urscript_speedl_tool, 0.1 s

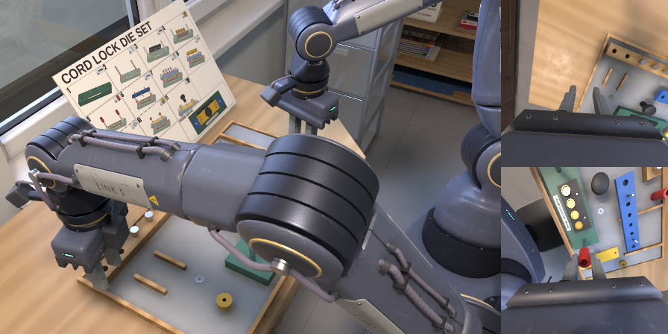R 97 572 699, 0 100 -1, -73 0 69, 22. L -210 579 417, 0 100 0, 25 0 97, 32. Base. Camera 740, 0 67 74, 100 0 0

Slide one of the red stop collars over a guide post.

speedl(in_tool([0.003, -0.001, 0.042, 0.00, 0.00, 0.00]), a=5) # right
rq_move(255) # right
speedl(in_tool([0.000, 0.000, 0.000, 0.00, 0.00, 0.00]), a=5) # left
rq_move(181) # left
set_base([0.000, 0.000, 0.00])
